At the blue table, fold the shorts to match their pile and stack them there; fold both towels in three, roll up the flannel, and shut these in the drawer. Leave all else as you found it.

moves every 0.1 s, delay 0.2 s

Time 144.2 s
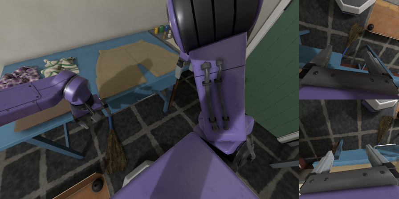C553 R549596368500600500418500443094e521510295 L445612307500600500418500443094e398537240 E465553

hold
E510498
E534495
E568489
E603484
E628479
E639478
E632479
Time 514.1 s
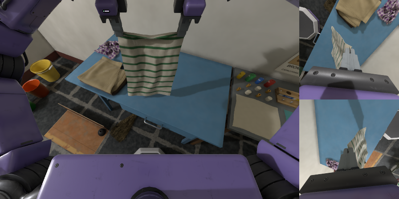C560 R532557354500596527500527404003e593525287 L475557355500596527500473596003e411542297 E500560

R502500501500501500500 B500500422
B500500422
B500500425
B500500431
B500500442
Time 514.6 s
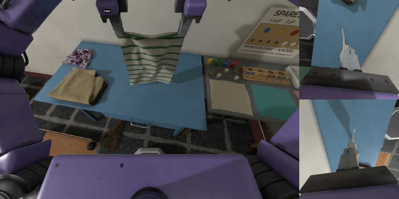C560 R532557354500596527499527404003e592525288 L475557355500596527500473596003e410542297 E500560

B500500456
R498500500 B500500472
R496500500 L497500500
L496500500
hold
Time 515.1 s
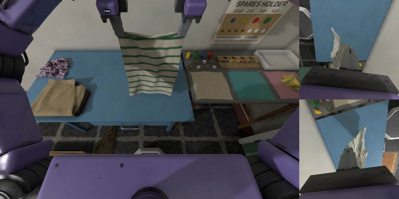C560 R532557354500596527499527404003e593525287 L475557355500596527500473596003e411542300 E500560

hold
hold
hold
hold
hold
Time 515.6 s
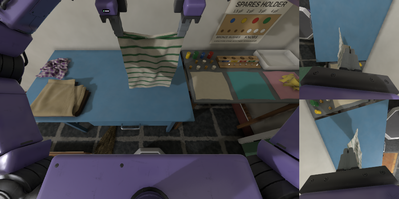C560 R532557354500596527499527404003e593525286 L475557355500596527500473596003e411542300 E500560

hold
hold
hold
hold
hold
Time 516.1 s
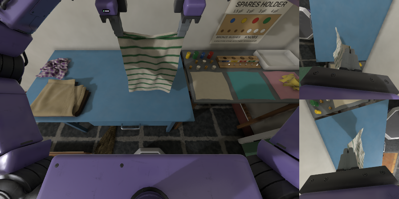C560 R532557354500596527499527404003e593525287 L475557355500596527500473596003e411542300 E500560

hold
hold
hold
hold
hold
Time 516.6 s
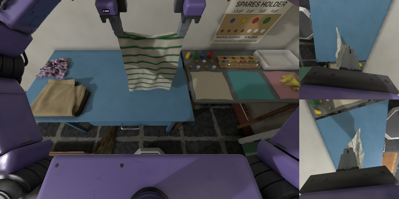C560 R532557354500596527499527404003e593525287 L475557355500596527500473596003e411542300 E500560

hold
hold
hold
hold
hold
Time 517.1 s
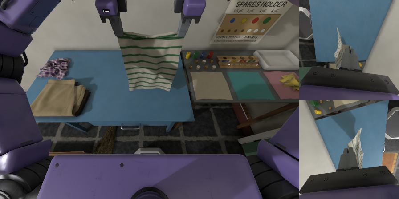C560 R532557354500596527499527404003e593525287 L475557355500596527500473596003e411542300 E500560

hold
hold
hold
hold
hold
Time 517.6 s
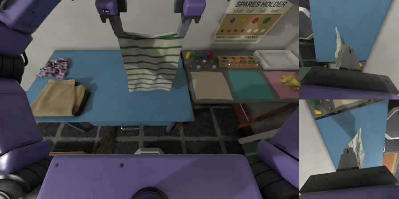C560 R532557354500596527499527404003e593525287 L475557355500596527500473596003e411542300 E500560

hold
hold
hold
hold
hold
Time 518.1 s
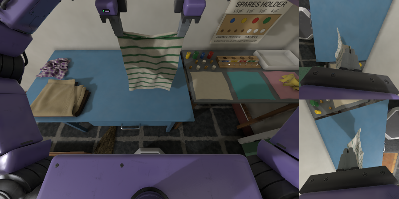C560 R532557354500596527499527404003e593525287 L475557355500596527500473596003e411542300 E500560

hold
hold
hold
hold
hold
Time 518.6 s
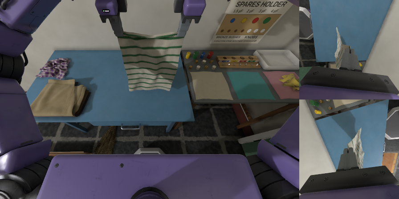C560 R532557354500596527499527404003e593525287 L475557355500596527500473596003e411542300 E500560

R506501513502500500500 L506501513502500500500
R513502526504500500500 L512502526505500500500
R518503537506500500500 L518503537506500500500
R521504540507500500500 L520503541507501500500e528512515
R520503540507500500500 L520503540508501500500e530513515
R519502538508500500500 L519503539508501500500e530514513
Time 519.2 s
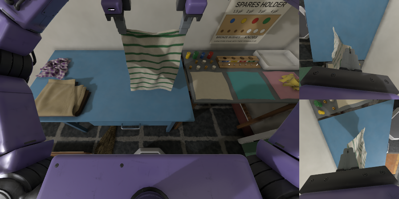C560 R535557361500595531499531405003e594526288 L478557362500595530500470595003e416543303 E500560

R518502538508500500500 L518502538508500500500e532510511
R519502538508500500500 L518502539508500500500e533508509
R520502539507500500500 L519502540508500500500e533507506
R520502539507500500500 L519503540508500500500e534505504
R519502539507500500500 L519503540508500500500e537502502
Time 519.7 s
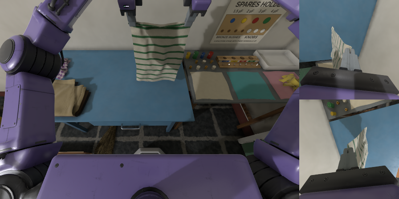C560 R543559378500592540499540408003e593531292 L486559378500592539501461592003e430547308 E500560

R518502539508500500500 L518502539509500500500e538499500
R518502538508500500500 L519501539509501500500e544496497
R518502535507500500500 L518501536508501500500e548495492
R512507517 L513506519
R506511497501500500500 L507511499502500500500
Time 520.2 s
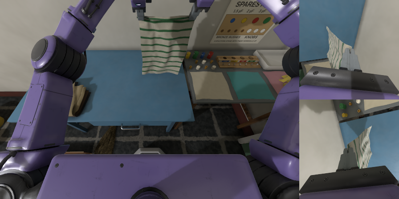C560 R552560394500587549499549413003e590536297 L494560394500588548501452588003e447548308 E500560

R501515481 L501515483499500500500
R498515475498500499500 L498516475497500499500
R498516473496500500500e520503491 L498516472495500500500
R500515472493500500500e516502492 L499516471494500500500
R501515471492500500500e515502492 L500515470492500500500
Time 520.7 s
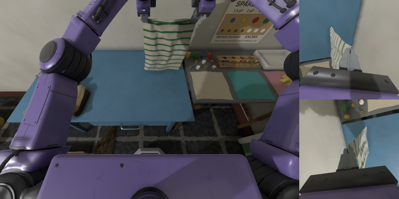C560 R555565394501586551499551414003e595538296 L498565395501586551501449586003e446550309 E500560

R501515470492500500500 L500515469491500500500
R499514469492500500500 L500514469491500500500e486507501
R499514468492500500500 L499514469491500500500e487506501
R500516468492500500500 L500515468492500500500e485507500
R500518468493500500500 L500517468493500500500e482506499
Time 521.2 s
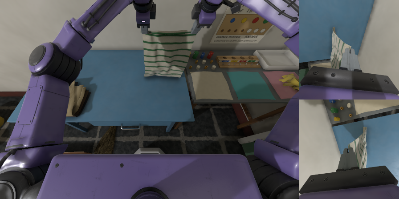C560 R555571382501591543499543409003e602539292 L497571383501591542501458591003e437554310 E500560

R500519468493500500500 L500519467493500500500e483504499
R500519467493500500500 L500519467493500500500e482505498
R499519466493500500500 L500519466493500500500e484503498
R500519466494500500500 L499519466493500500500e484505498
R500519467494500500500 L500519466493500501500
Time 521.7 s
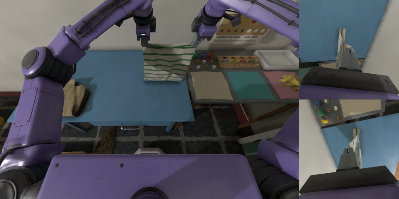C560 R554579369501594533499533406003e608539287 L497579369501594533501467594003e429557310 E500560

R500519467494500500500 L500519467493500500500
R500520468494500500500 L500519468494500500500
R500521469494500500500 L500521469494500500500
R499522470494500500500e511509492 L500521470495500500500e489507498
R499522471494500500500 L499522471495500500500e491510499
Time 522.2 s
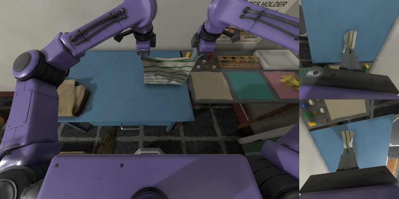C560 R554587354501597525499525403003e614541282 L497587355501597525501475597003e423558309 E500560

R500522471495500500500 L500522471495500500500
R500521471495500500500 L500522471494500500500
R500522471495500500500 L500522470494500500500
R500521470495500500500 L500521470495500500500
R500522471495500500500 L499521470495500500500e494510499
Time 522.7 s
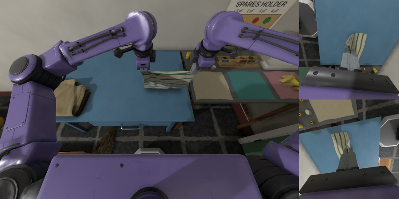C560 R554596342500598518499518402003e618544278 L497596343500598518501482598003e418561308 E500560

R500522471495500500500 L499522471495500500500
R500523471495500500500 L500523471495501500500
R499524470495500500500e508512494 L500524471495501500500
R499525470495500500500 L500525470495500500500
R500525470495500500500 L500525470495500500500
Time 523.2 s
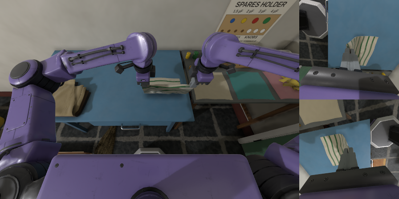C560 R554606330500599511499511401003e622547275 L497606330500599511501489599003e415565308 E500560

R500525471495500500500 L500525470495500500500
R500525471495500500500 L500526471495500500500e497514500
R500525471495500500500e503508496 L500525471495500500500e498516499
R500525471495500500500e507512494 L499525471495500500500e498517498
R500523472496500500500 L499523473495500500500e500513499
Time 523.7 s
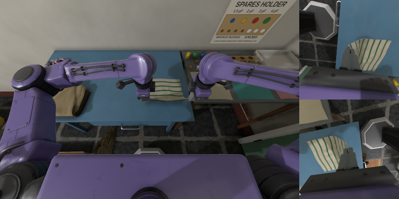C560 R554617317500600504499504400003e625552272 L497617317500600504501496600003e413569307 E500560

R500522473496500500500 L500522473495500500500e500512499
R500520475496500500500 L500520475496500500500e501512499
R500519476496500500500 L500519475496500500500e501512499
R499519476496500500500 L500519475496500500500e501513499
R499518477496500500500 L500518477496500500500e501512499
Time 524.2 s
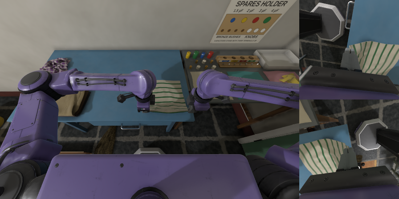C560 R554626305500600498499498400003e628556270 L496626306500600498501502600003e412575307 E500560

R500513484497500500500 L500512483e501509499
hold
R500502498499500500500
hold
hold
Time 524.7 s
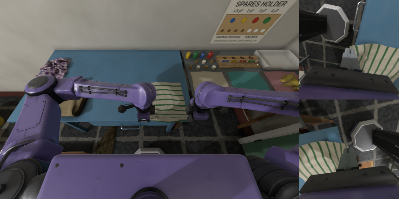C560 R554633297500600494499494400003e629559269 L496633298500600493501507600003e412580306 E500560

hold
L500500500
R500500503498500500500 L500500504498500500500
R500500510496500501500 L500501511495500500500
R500500517493500501500 L500501518493500500500
R500500521492500501500 L500502523492500500500
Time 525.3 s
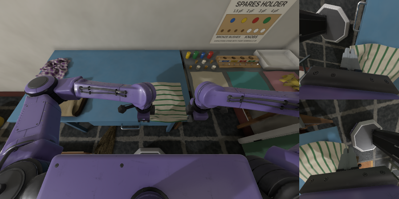C560 R554633297500600493499493400003e628559269 L496633298500600493501507600003e412580306 E500560

R501501521491500500500 L500502522492500500500e502505500
R501502519492500500500 L500503520492500500500e505505501
R500503517492500500500 L500503517492500500500e505506501
R500504517493500500500 L500503517492500500500e507504502
R500504517492500500500 L500503517492500500500e507503502
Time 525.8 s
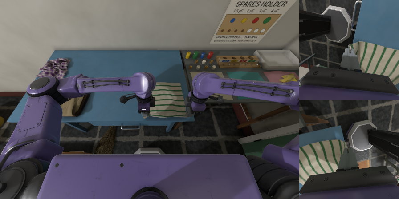C560 R554634305499598481499481402003e625557275 L497634306500598481501519598003e413581306 E500560

R500504517492500500500 L500504517492500500500e507504502
R500505517492500500500 L500505518492500500500e508505502
R500507518491500500500 L500507518491500500500
R500509519490500500500 L500509519490500500500
R500510519488500500500 L500510519489500500500
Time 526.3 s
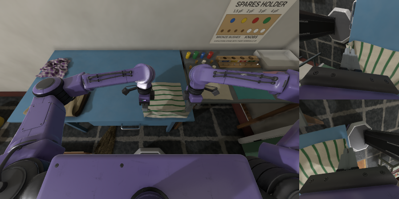C560 R554635312499595470499470405003e619556283 L497635313499595470501530595003e416583307 E500560

R500510519488500500500 L500511520488500500500
R500510519488500500500 L500510519488500500500
R500511519489500500500 L500511518489500500500
R500512517490500500500 L500512516490499500500
R500514515491500500500 L500514515490500500500
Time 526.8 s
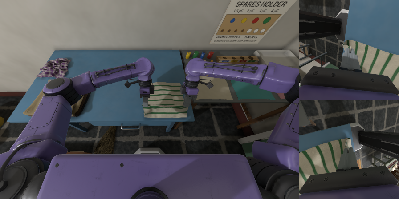C560 R554639320499590456499456410003e611558292 L497639321499590456501544590003e422585309 E500560

R500515514491500500500 L500515514490500500500
R500515514491500500500 L500515514491500500500e524511501
R500515514490500500500 L500515514491500500500
R500515513491500500500 L500515513491500500500
R500517511492500500500e478522513 L500517512492500500500
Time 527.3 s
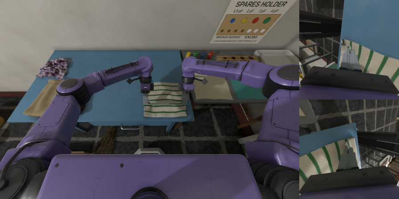C560 R554645327499581442499442419003e601563300 L497645328499581441501559581003e432588310 E500560

R500518510493500500500 L500518510493500500500
R500518509493500500500 L500519510493500500500
R500515508494500500500 L500515507494500500500
L500509505
hold
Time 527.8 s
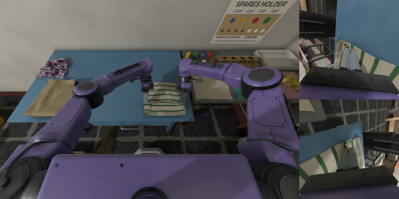C560 R554652332499573432499432427003e591572306 L497652333499573432501568573003e444592309 E500560

hold
R500500499
hold
R500500500500500500507 L500500500500500500510
R500499499 L500499499500500500507
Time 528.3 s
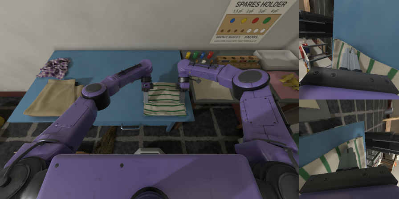C560 R554655334499571429499429429003e588575307 L497655335499571429501571571003e449593308 E500560

R500497498500500500515 L500498497500500500515
R500496496 L500496495
R500496496500500500510 L499495495499500500519
R500496496 L500495495
R500496496 L500496495
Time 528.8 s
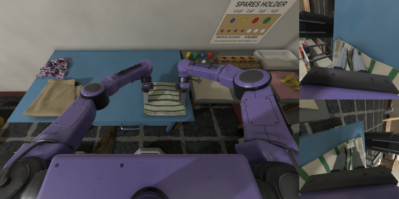C560 R554654333499571429499429429020e589574307 L497654334499571430501570571020e448593309 E500560

R500495500 L500496500
R500495505500500500504 L500495506500500500503
R500495511 L500495512
R500495515 L500495515
R500495516 L500495516
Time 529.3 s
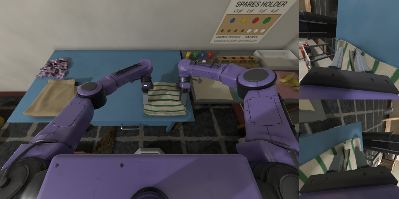C560 R554652332499571429499429429034e590572307 L497652333499570429501571570033e446592309 E500560

R500495516500500500504 L500495515500500500504
R500495516504500500500 L500495515504500500500
R501496518509500500500 L500495517510500500500
R501496520515500500500 L499495520515500500500
R500496520517500499504e514489496 L499495521518500500505
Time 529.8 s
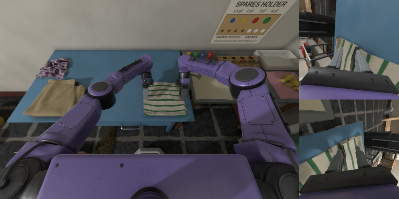C560 R554650339499571430499430429038e584573308 L497650339499571429501571571037e457590308 E500560

R500495520518500499500 L499496521518500500500
R500495520518500500500 L500495520518500500500e476494504
R501495521518500500500 L500495521518500500500
R501494521518500500504 L500495521518500500504
R500494521518500500500 L499495521518500500500
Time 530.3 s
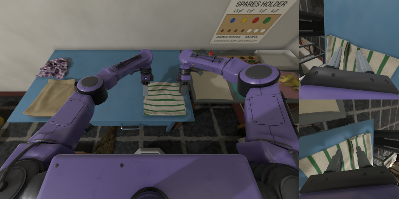C560 R555648347500585448499448415042e589569307 L497648348499585448501552585042e448585310 E500560

R500494521518500500500 L500494521518500499500
R500496517514500500500 L500495516514500499500
R500497510 L500497510
R500499504503500500500 L500499503503500500500
hold
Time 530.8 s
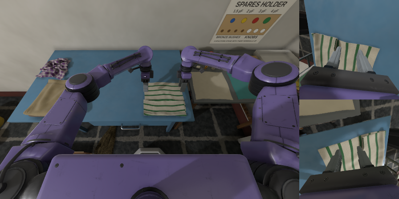C560 R555646356500596471499471404046e595564304 L497646357500596471501529596046e440582311 E500560

hold
L500500500
hold
R500501502501500500500 L500501503501500500500
R500504514505500500500 L499504514505500500500
R500507526509500500500e495510503 L498508527509500500500
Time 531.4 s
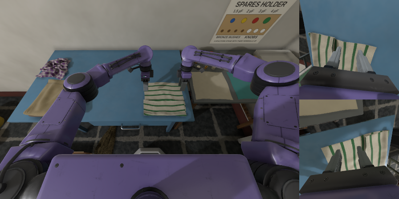C560 R555646357500597474499474403046e595563304 L497646358500597474501526597046e440582311 E500560

R500510536512500500500e492513504 L497510537512499500500
R501511537513500500500e491511505 L497512538513500500500
R501511530511500500500e492508504 L498511531511500500500
R500511521508499500500 L499512521508500500500
R500512513506500500500 L499512514506500500500
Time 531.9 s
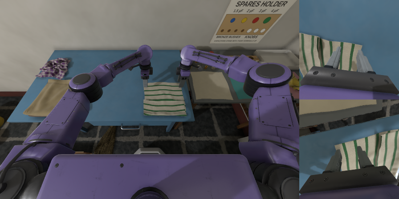C560 R555649369500599487499487401046e592567305 L496649369500599487501513599046e444583311 E500560

R500512510505500500500 L500512510505500500500
R500512507 L500512507
R500511504 L501511503
R500510501 L500510501
R500509500 L500509500
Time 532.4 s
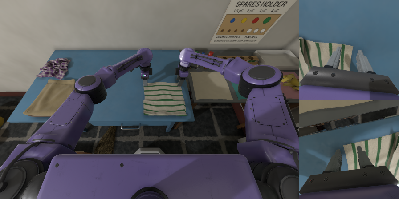C560 R555654374500600495499495400046e590570306 L496654375500600494501506600046e448584311 E500560

L500506500
R500503500
hold
hold
hold
hold
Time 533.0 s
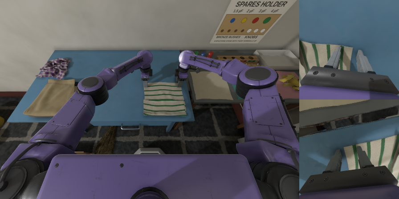C560 R555657374500600495499495400046e589571307 L496657375500600495501505600046e449586310 E500560

R500501499 L500501500
R500502499 L500502500
R500503499 L500503499
R500503500 L500503499
R500503500 L500503499
R500503500500500500494 L500504499500500500493
R500503499 L500503498
R500503497500500500493 L500503497499500500491
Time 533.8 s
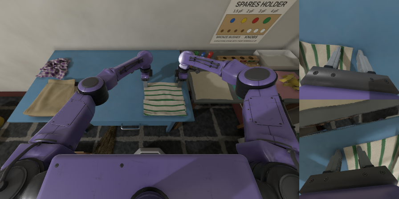C560 R555658374500600495499495400046e589572307 L496658375500600495501505600046e449586310 E500560

R500503496 L500503495
R500503494499500500493 L499503494499500500493
R500502493 L499503493
R500502494499500500490 L499502493499500500490
R500502494499500500490 L500502494499500500490
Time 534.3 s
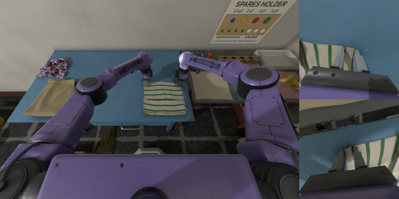C560 R555658374500600496499496400027e590571306 L496658375500600496501504600028e448586310 E500560

R500502496499500500495 L500502496499500500494
R500503496 L500502496
R500503496500500500492 L500503496499500500496
R500502496500500500495 L500503495
R500503496 L500503496500500500495
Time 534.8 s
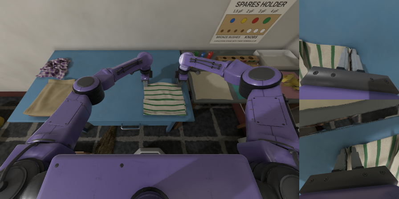C560 R555658372500600495499495400012e591571306 L496658373500600495501505600011e445586311 E500560

R500503497500500500495 L500502496
R500503496 L500503496
hold
hold
L500502500
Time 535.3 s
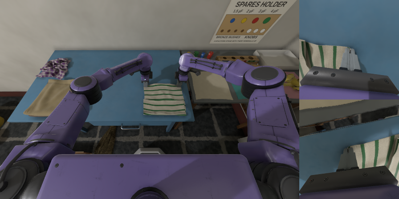C560 R555658370500600496499496400003e593570306 L496658371500600495501505600003e443586311 E500560

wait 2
R500496498499500500500 L500495498499500500500
R500489496 L501489496
R500482493 L501482494500500500500
R499479491501500500500 L500480492502500500500
R500479490502500500500 L500479490
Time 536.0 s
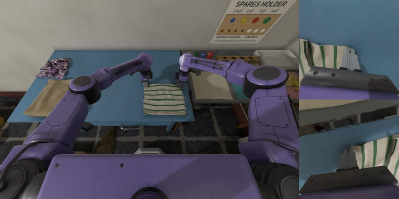C560 R555657369500600495499495400003e593569305 L496657370500600495501505600003e441585311 E500560

R500480491503500500500 L499480490503500500500
R500480491503500500500 L500480491502500500500
R500481490503500500500 L500481491503500500500e485491500
R500481486504500500500 L500481487504500500500e482491499
R500482483506500500500 L500482482506500500500e478491498
